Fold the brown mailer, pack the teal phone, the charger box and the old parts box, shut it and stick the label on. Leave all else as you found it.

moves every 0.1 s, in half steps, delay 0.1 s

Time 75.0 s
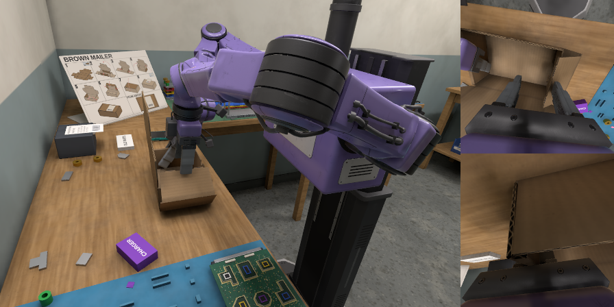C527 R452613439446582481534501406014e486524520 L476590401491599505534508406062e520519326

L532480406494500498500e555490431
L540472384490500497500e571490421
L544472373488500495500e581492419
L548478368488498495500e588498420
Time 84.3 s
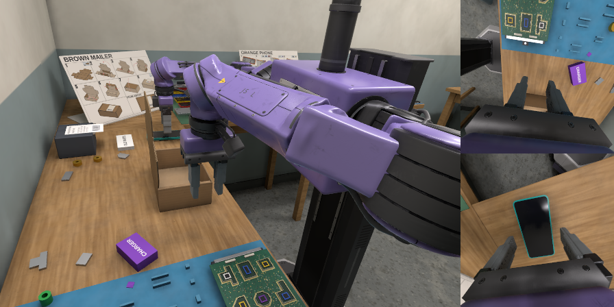C527 R444606499500600500530499404089e514557544 L494584363500600500406500465039e546532297

R497522500
R493544499
R493556499
R494550500
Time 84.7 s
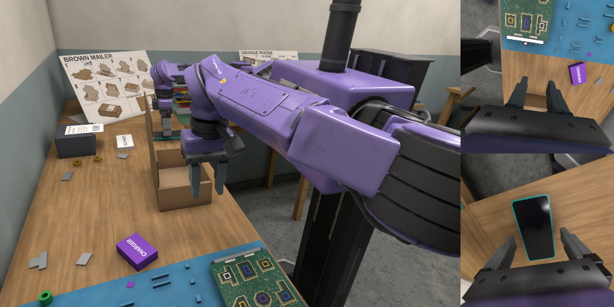C527 R443610499500600500530499404089e514557544 L494584363500600500406500465039e546532297

R499532502
hold
R500506500
R500502500500500500495
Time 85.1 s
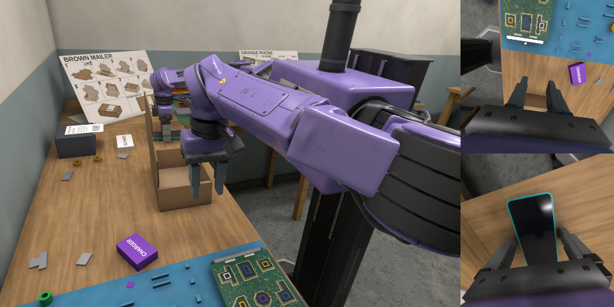C527 R443615499500600500530500404089e513556544 L494584363500600500406500465039e546532297

hold
R500500500500500500495
hold
R501500498500500500495
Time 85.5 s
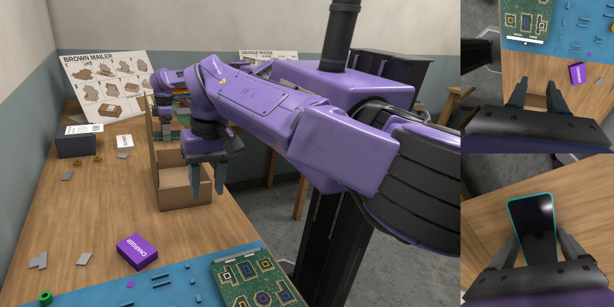C527 R443615499500600500530500404079e513556544 L494584363500600500406500465039e546532297

hold
R500500500500500500495
hold
R500500500500500500495
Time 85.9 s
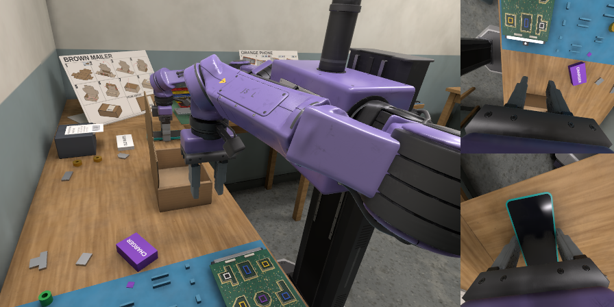C527 R443615499500600500530500404071e513556544 L494584363500600500406500465039e546532297

hold
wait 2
R501458498
R500416497500498500500
R501368493502488501500
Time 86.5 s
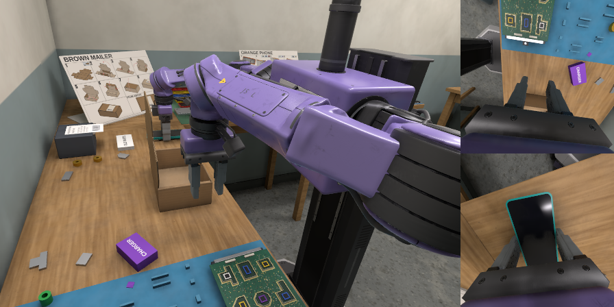C527 R443613499500600500530499404070e513556544 L494584363500600500406500465039e546532297

R505342488502474501500
R507328482502462501500
R508324478500456500500
R509322476500454500500
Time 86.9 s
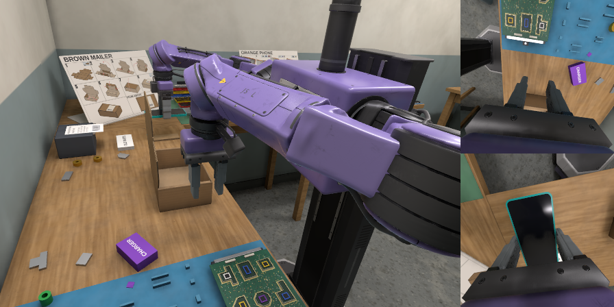C527 R443589497500600500542500409070e512552544 L494584363500600500406500465039e546532297

R508322475500452500500
R510324469500452500500e468408473
R513330459500452500500e471398466
R524358428500452500500e471404460
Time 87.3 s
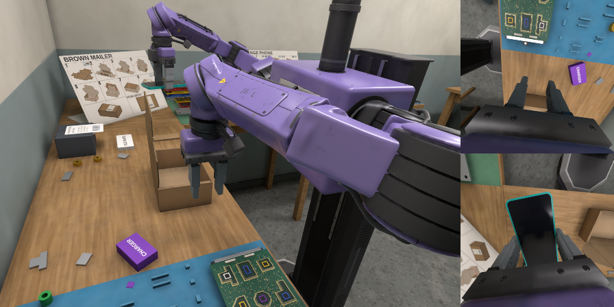C527 R445561493500600499564500423070e507539541 L494584363500600500406500465039e546532297

R535392393500450500500 L500500500
R545436363502452501500
R553468343500452500500
R555490335500452500500
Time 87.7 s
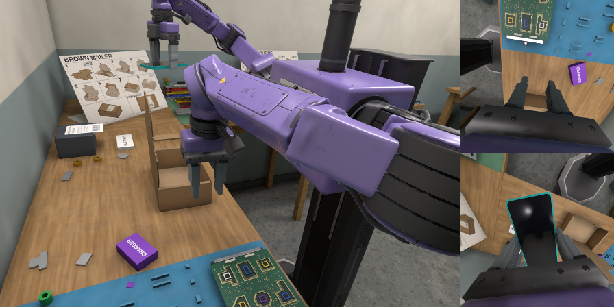C527 R450544476500600500582500443070e502524534 L494584363500600500406500465039e546532297

R556498333498452499500
R555500332498452499500
R555504332497452500500e451448406
R555518335497452500500e446462402
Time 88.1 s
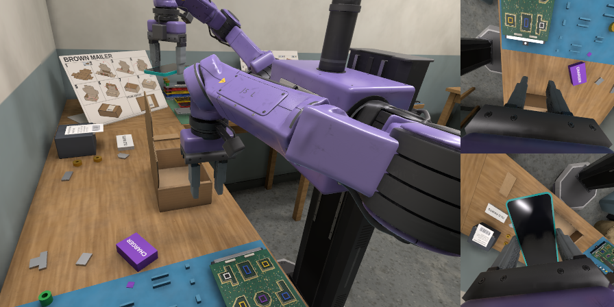C527 R459543450500600501594500467070e496513523 L494584363500600500406500465039e546532297

R552540345497452500500e443480403
R542580376497452500500e442510423
R529620409497452500500e440540447
R519652440497452500500e440566468
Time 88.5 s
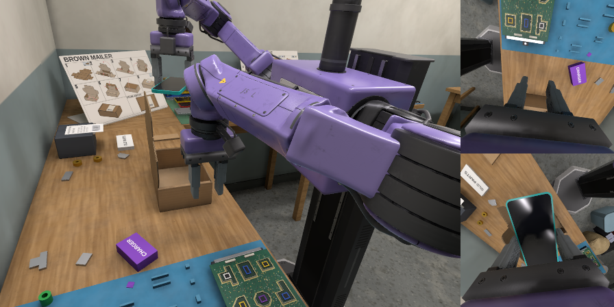C527 R467551426500600501600500494070e487508508 L494584363500600500406500465039e546532297

R513666459497454500500e443580478
R510666469497454500500e449584480
R509656474499458502500e456580481
R508632478499464502500e464572483
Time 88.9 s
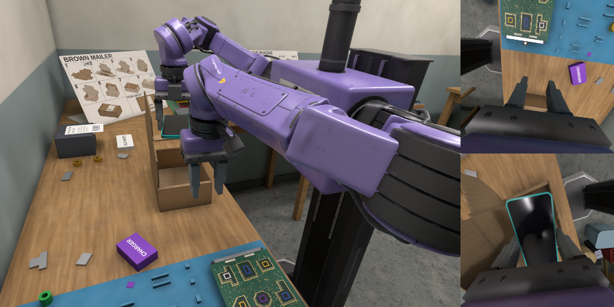C527 R469576419500600500598500519070e478519503 L494584363500600500406500465039e546532297

R506604484499472502500e474556484
R505566491499482502500
hold
R501512498500496500500
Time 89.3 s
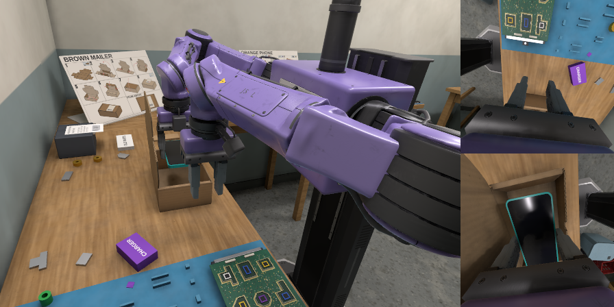C527 R470592416500600500594500534070e473528500 L494584363500600500406500465039e546532297

hold
hold
hold
R499532502
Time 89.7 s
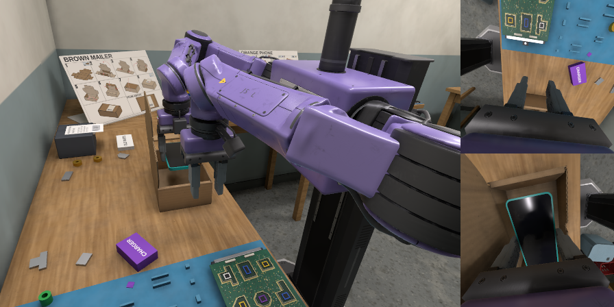C527 R470593416500600500594500535070e473529499 L494584363500600500406500465039e546532297

R500566500
R500596500e485552496
R500604500
R500592500
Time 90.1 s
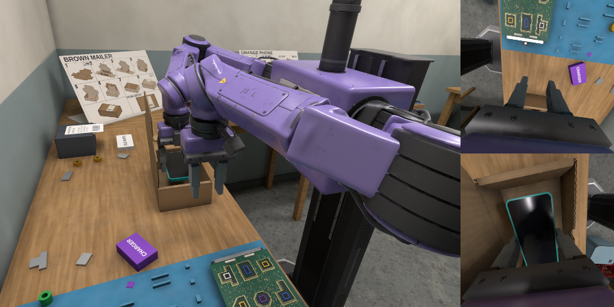C527 R470604416500600500594500535070e472533499 L494584363500600500406500465039e546532297

R500574500499500502511
R500544500
R500522500
hold
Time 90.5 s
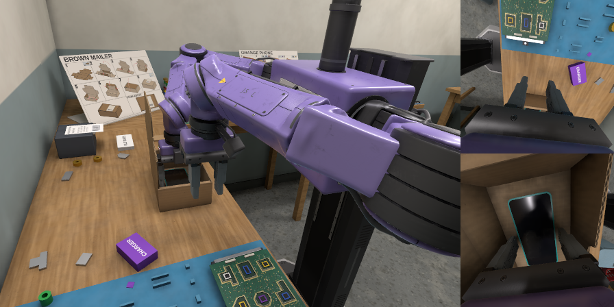C527 R470615416500600500594500535081e470540497 L494584363500600500406500465039e546532297

hold
hold
R500456500 L482510493500492500503
R498410506e513456516 L460522485500482500506
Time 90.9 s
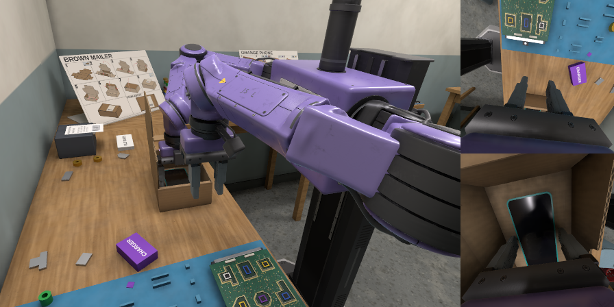C527 R470615416500600500594500535081e470540497 L494584363500600500406500465041e546532297

R491372532e527444546 L437536476500472500500
R485366568501500498495e541450576 L424546470500466500506
R473388610e559472610 L415550468499464502500e462528515
R464418645501500498495e575496631 L409552468499462502506
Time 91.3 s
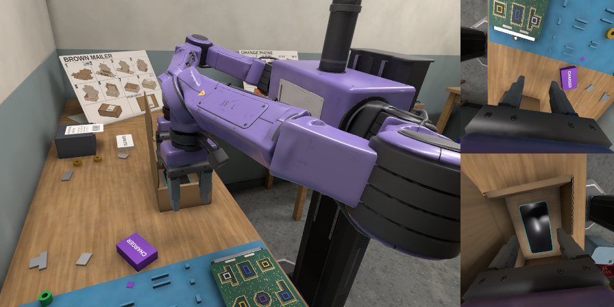C527 R468597422499600500594501535076e473533503 L484590359500600500412501452051e543534298

R459444667e590524641 L409552468499462502500
R457458676501500498495 L412550468499462502505
R454466673 L421546470499466502500
R453472662501500498495 L431540473499470502503
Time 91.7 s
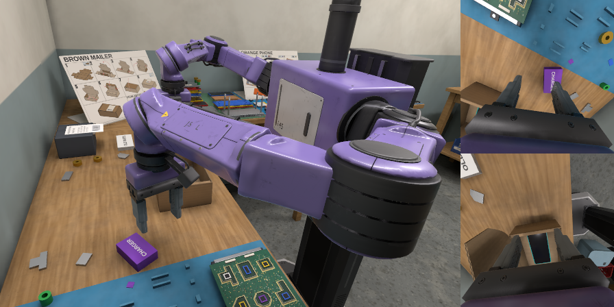C527 R461587447500600499594501535066e486534525 L470598354501600500424500434062e536538301

R456482636 L443534478500476503500
R461492606503500500495 L454526483500480503500
R473498566 L471518488
R485500534503500500495 L485508493500494500500
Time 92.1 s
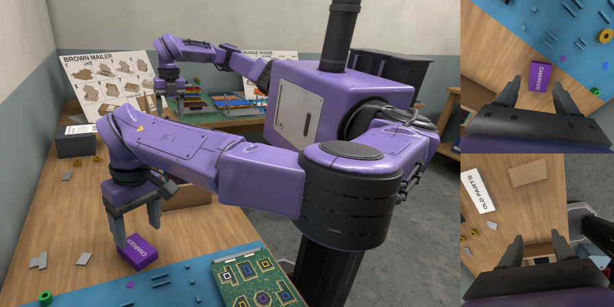C527 R454584468500600499594500535056e500541537 L461603351500600500434500425065e531540305

hold
R500500503500500500495 L498500499500500500503
R502500501
R502500501500500500495
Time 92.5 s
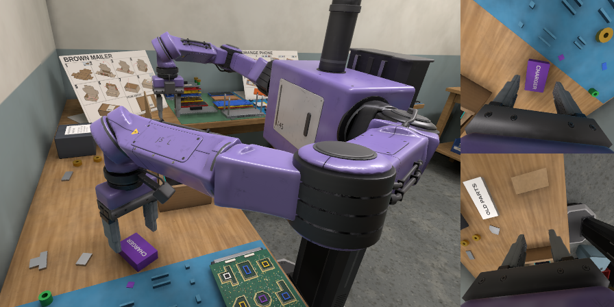C527 R453584471500600500594500535046e501542539 L459604350500600500435500424068e530541306

hold
hold
hold
L503526500e498518499
L503552500500498500500e501534496
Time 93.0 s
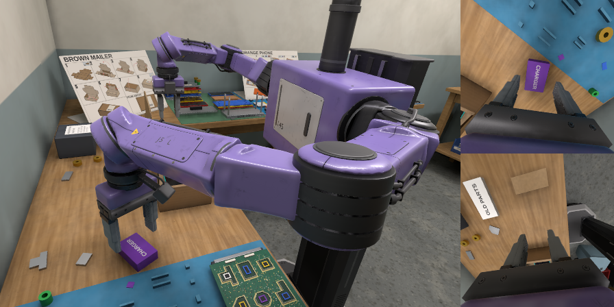C527 R453584471500600500594500535041e502542539 L459604350500600500435500424068e530541306

L503568500e500536497
L503562500e497528500
L503542500e496518502
hold
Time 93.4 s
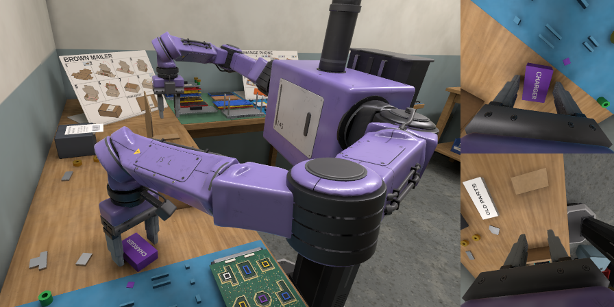C527 R453584471500600500594500535041e502542539 L460614350500600500436500423068e530546306

L500508500
L500502500500500500497
hold
hold
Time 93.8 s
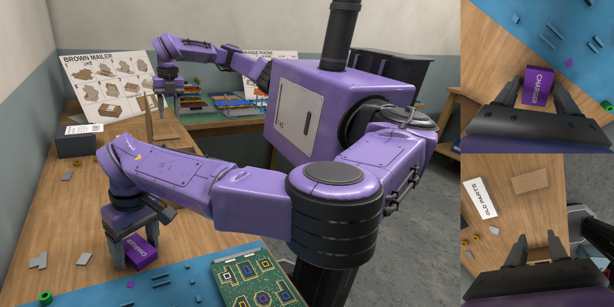C527 R453584471500600500594500535041e502541539 L460616350500600500436500423065e530547306

L500500500500500500497
hold
L500500500500500500497
hold
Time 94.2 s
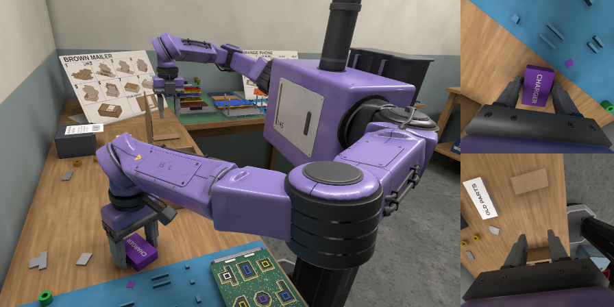C527 R453584471500600500594500535041e502541539 L460616350500600500436500423059e530547306

L500500500500500500497
hold
L500498500500500500497
hold
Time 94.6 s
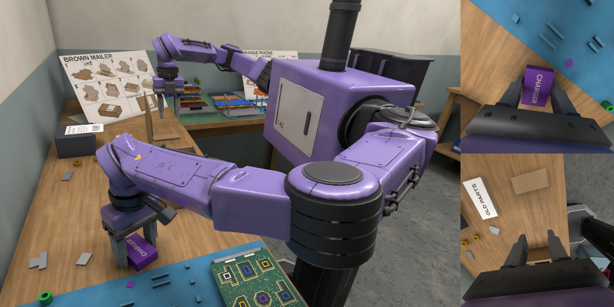C527 R453584471500600500594500535041e502541539 L460616350500600500436500423053e530547306

L500500500500500500497
hold
L501500498500500500497
hold
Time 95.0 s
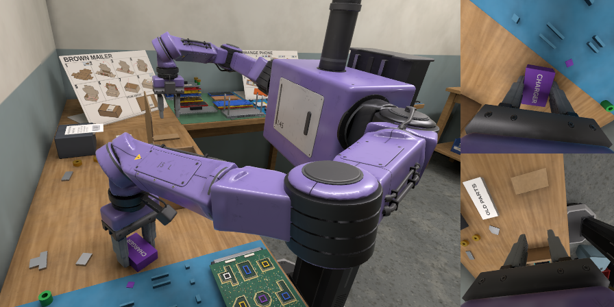C527 R453584471500600500594500535041e502541539 L460616350500600500436500423048e529547306

L501500498500500500497
hold
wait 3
L507462504
L522426508500496500500
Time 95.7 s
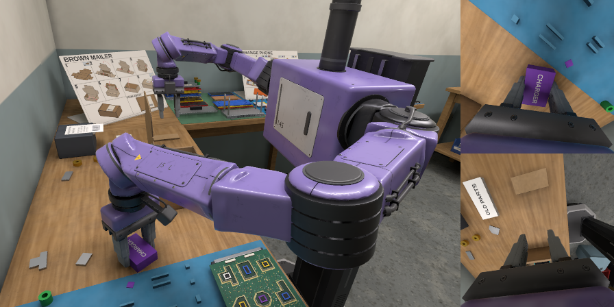C527 R453584471500600500594500535041e502541539 L460616350500600500436500423047e530547306

L556402524502480501500e534442479
L593404536500460500500e547440472
L621420552500442500500e557440469
L629438567500432500500e548440480
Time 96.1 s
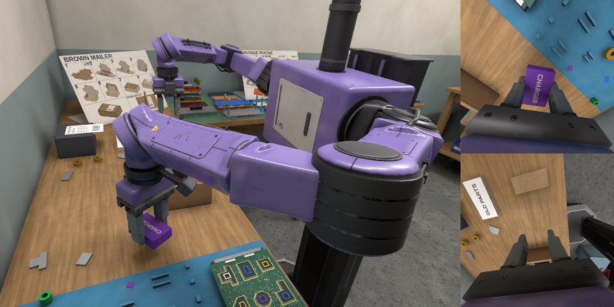C527 R453584471500600500594500535041e502542539 L469602354499600500446500416047e534539303

L602456596501428498500e509440511
L562470625501428498500e464438546
L513484647500428497500e422444583
L477494655500428497500e403448612
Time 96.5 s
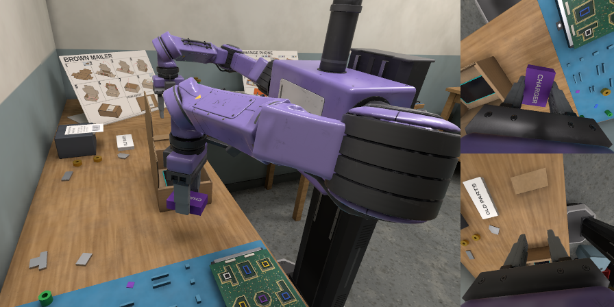C527 R453584471500600500594500535041e502542539 L484594369499600500482500402047e537530303

L457498654501430498500e405458626
L452500645502436501500e419464628
L460500623502446501500e437478612
L469500596502456501500
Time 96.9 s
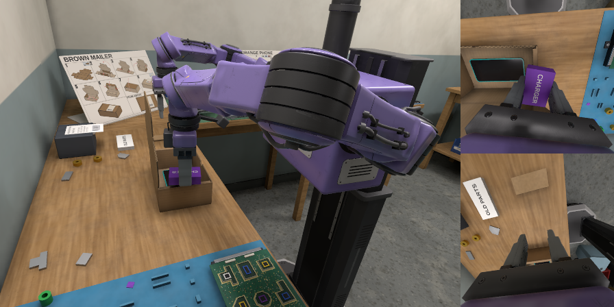C527 R453584471500600500594500535041e502542539 L478594393500600499519499402047e523522321

L480500561
L489500532
L495500512502494501500
hold
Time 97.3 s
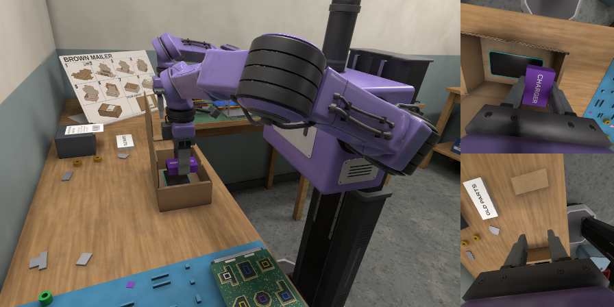C527 R453584471500600500594500535041e502542539 L475594403500600499534499406047e517520333

hold
hold
L499528502
L500558500e486534498
L500584500
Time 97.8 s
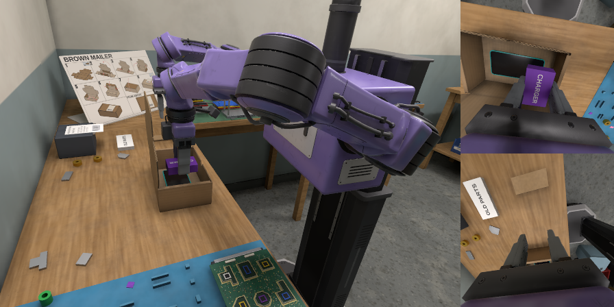C527 R453584471500600500594500535041e502542539 L475594403500600499535500406047e517520333

L500590500
L500578500
L502562501500500500509
L502538501
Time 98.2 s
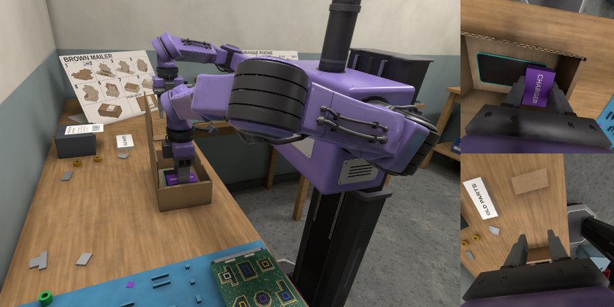C527 R453584471500600500594500535041e502542539 L474608403500600499535499406047e514527334

hold
hold
hold
hold
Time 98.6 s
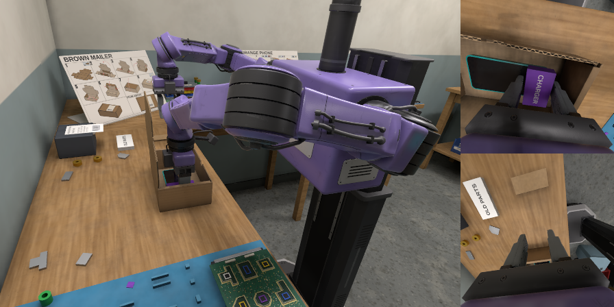C527 R453584471500600500594500535041e502542539 L475613403500600499535499406056e513529335

R479510503 L500458500e509486489
R458520507500500500504 L501414498502502501500e519462487
R433532512500498500500 L504376493502520501500e527450481
R420540514502498501506 L507366485500542500497e532452472
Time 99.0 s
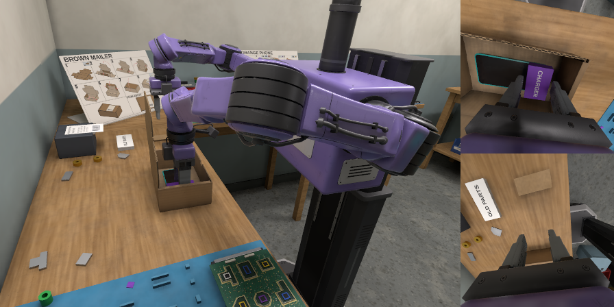C527 R449586472501600500594500535045e501542538 L474605403500600500534500406056e514527334

R411546516502496501500 L518382463498568499500e536470454
R406548518500496503506 L528408442498588499500e538490436
R404548518 L538440417498600499497e545514415
R402548517499498502506 L545466402498604499500e553532403
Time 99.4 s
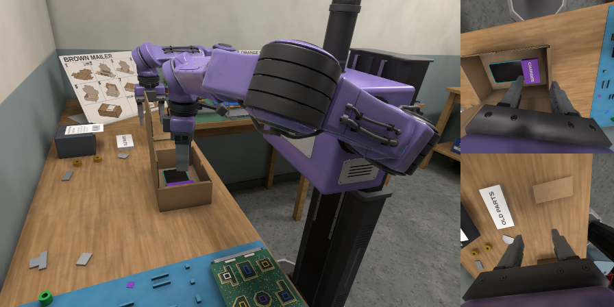C527 R435593475501600500593499537057e495541534 L477587397499600500498500400050e519521327

R405548517499498502500 L550486393498606499497e561544400
R408546517500498503505 L553496390498608499500e568548403
R418540517500498503500 L553500390498608499497e576552407
R427534515500498503504 L552502392498606499500e579556415
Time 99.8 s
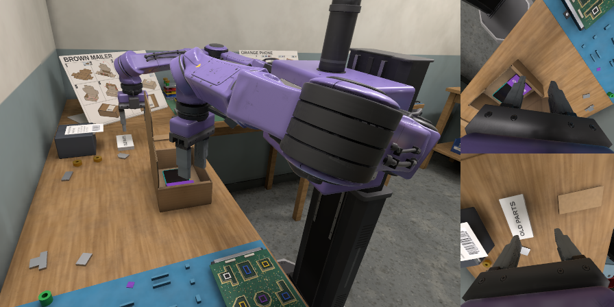C527 R420601477501600500593499538068e488541528 L485584381499600500443500418044e529527311

R440528512 L547502401498596499500e576554428
R451524509500498503500 L539502416498582499497
R468516504 L528502442497556497500
hold
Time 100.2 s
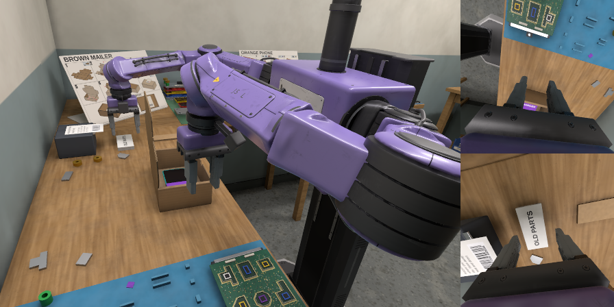C527 R411606479500600500592500539072e483542522 L492584366499600501410500457041e541535299

R493502502
R499500502500500500503
L500502500500500500500
L500500500
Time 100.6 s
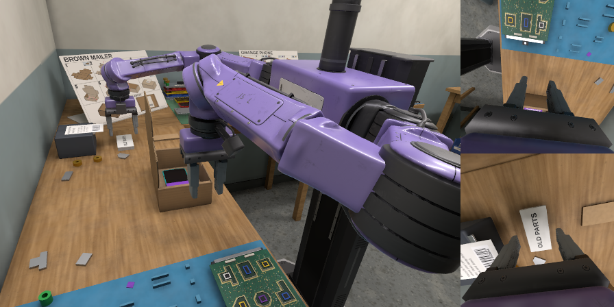C527 R409606480500600500592500539075e482542521 L494584363500600500406500465041e544536297

hold
hold
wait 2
R500522500e500512500
R497544500e498520499
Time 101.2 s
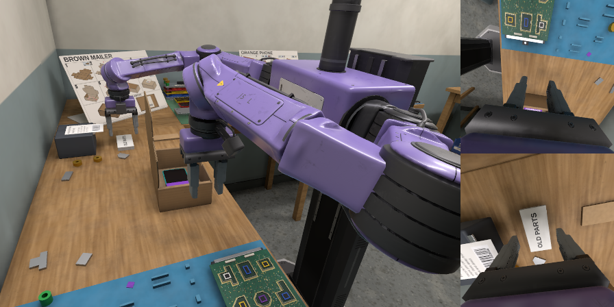C527 R409606479500600500592500539075e482542521 L493584363500600500406500465041e544536297

R497556500e495524496
R497550500 L500500500
R499536502500498500500
hold
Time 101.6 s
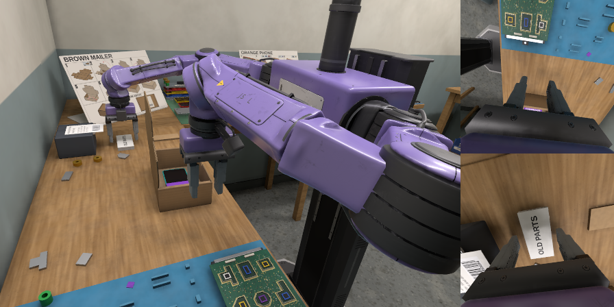C527 R409613479500600500592500539075e481545520 L493584363500600500406500465041e544536297

R500506500
R500500500500500500497
hold
R500500500500500500497
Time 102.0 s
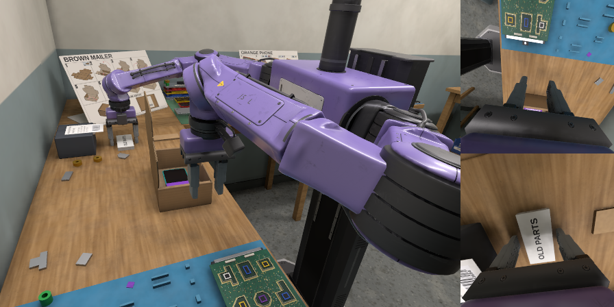C527 R409616480500600500592500540072e481546520 L494584363500600500406500465041e544536297

hold
R500500500500500500497
hold
R500500500500500500497
